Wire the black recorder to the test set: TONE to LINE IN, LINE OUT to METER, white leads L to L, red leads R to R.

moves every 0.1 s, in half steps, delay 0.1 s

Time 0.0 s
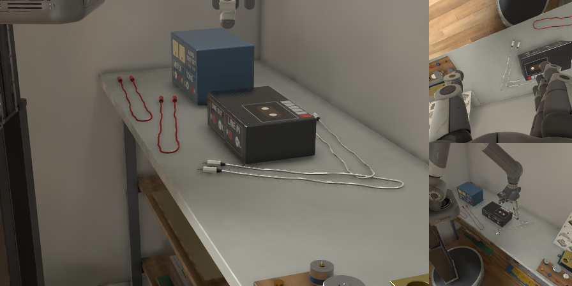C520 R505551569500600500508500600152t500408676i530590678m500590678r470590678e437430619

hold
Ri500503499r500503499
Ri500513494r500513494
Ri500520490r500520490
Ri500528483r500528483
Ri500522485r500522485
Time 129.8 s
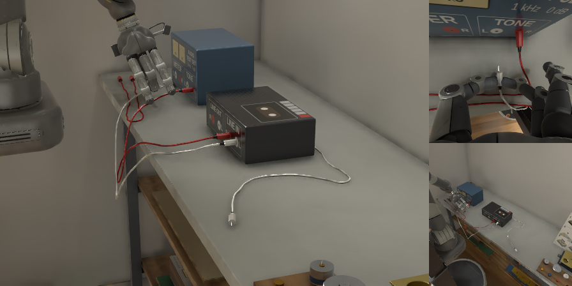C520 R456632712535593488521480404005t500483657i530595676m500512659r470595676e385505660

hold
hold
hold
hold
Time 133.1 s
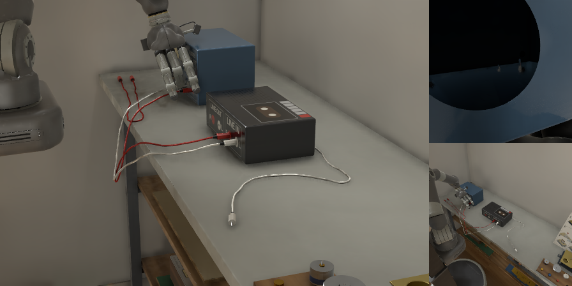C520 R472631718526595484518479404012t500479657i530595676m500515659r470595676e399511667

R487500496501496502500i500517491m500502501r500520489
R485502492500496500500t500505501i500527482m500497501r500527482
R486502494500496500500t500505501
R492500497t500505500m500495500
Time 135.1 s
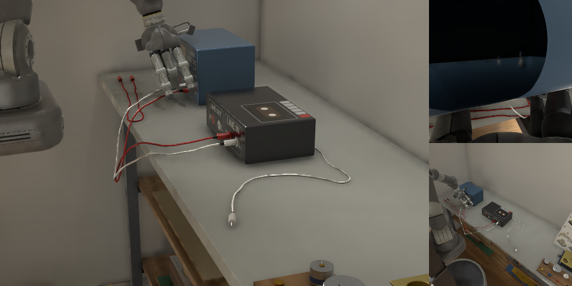C520 R469631716527595482522476405000t500485659i530599675m500508659r470599675e397511667

R509498504477500491500i500497501r500497501
R511498503477500491500
hold
R513496502506500499500
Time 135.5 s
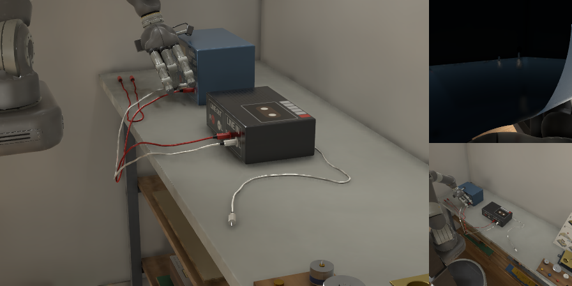C520 R469631717532589468520460410000t500486659i530595676m500508659r470595676e394518673

R513496500520500503500
R516496501524500508500
R517496502522502507500
R519496501516502505500
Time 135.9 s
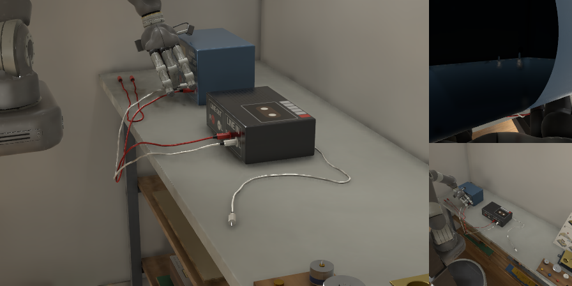C520 R470631717527594481522475406000t500485659i530595676m500508659r470595676e397512667

R514498502510500502500
R510498502504500500500
R504498500
R502498499e505494493
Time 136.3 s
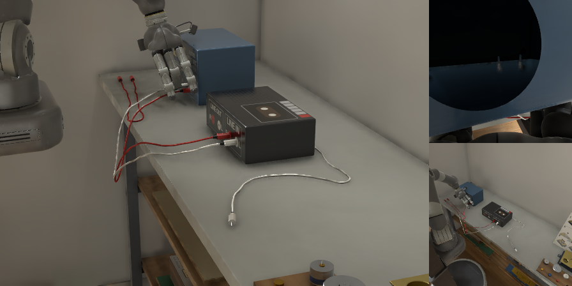C520 R470631717526595485522479405000t500486659i530595676m500508659r470595676e399510665

R498498496
R495498496
hold
R495500498
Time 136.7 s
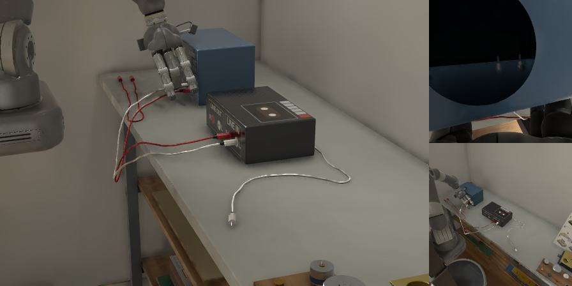C520 R470631716526595485522479405000t500485660i530595676m500508659r470595676e399509664

hold
hold
R501500502
R506500503
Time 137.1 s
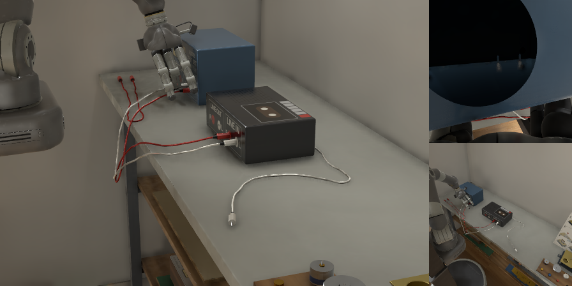C520 R470631717526595485522479405000t500486659i530595676m500508659r470595676e399509665

R511498503
R513498502
R513498502
hold
R507498501
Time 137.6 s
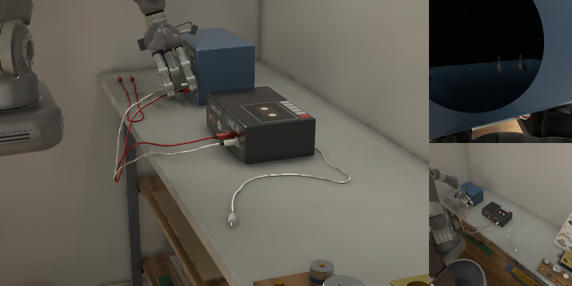C520 R470631717526595485522479405000t500486659i530595676m500508659r470595676e400510665

R502498499
R499498498t500507495i500507497m500492495r500507496
R499498498t500499497i500520489m500503499r500520489
R499500498t500494498i500522486m500510500r500522487
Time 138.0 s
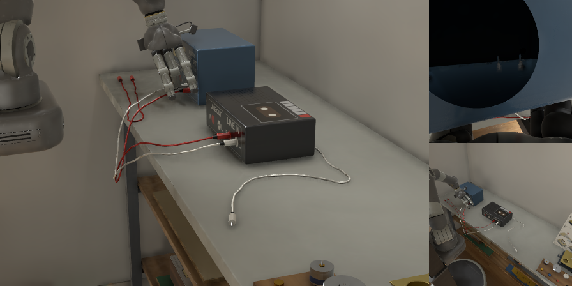C520 R470631716526595485522479405000t500485659i530602673m500508659r470602672e399509665

R499500498t500493498i500522484m500512501
Rt500493500r500513490
R498500501t500497500m500504501
Rr500506495
